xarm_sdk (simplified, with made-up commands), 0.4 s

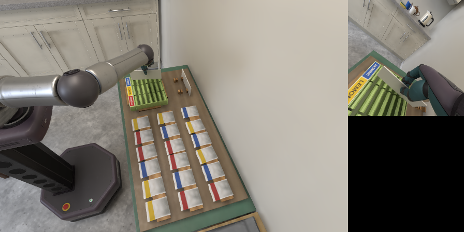R 590 244 143, 7 4 -100, 7 100 5, 0, tips 17 40 124, 24 53 125, 9 51 125, -11 43 56, -22 42 51. Base. Camera 519 -515 808, 18 54 -82, 96 -26 3
arm.set_servo_cartesian([589.7, 244.4, 142.7, 177.3, 3.7, 176.0])
arm.set_gripper_position(0)
arm.move_thumb(16.9, 39.7, 124.4)
arm.move_index(24.4, 53.3, 124.8)
arm.move_middle(8.6, 50.8, 125.2)
arm.move_ring(-10.6, 42.9, 55.6)
arm.move_little(-22.2, 42.2, 50.9)
base.move(0.0, 0.0, 0.0)

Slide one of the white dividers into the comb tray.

arm.set_servo_cartesian([584.1, 246.0, 124.1, 177.4, 3.6, 179.7])
arm.set_gripper_position(1)
arm.move_thumb(15.9, 61.7, 114.5)
arm.move_index(21.3, 44.6, 121.2)
arm.move_middle(4.7, 38.2, 117.6)
arm.move_ring(-10.3, 42.7, 55.7)
arm.move_little(-21.6, 41.7, 51.0)
base.move(-0.2, 0.0, 0.0)
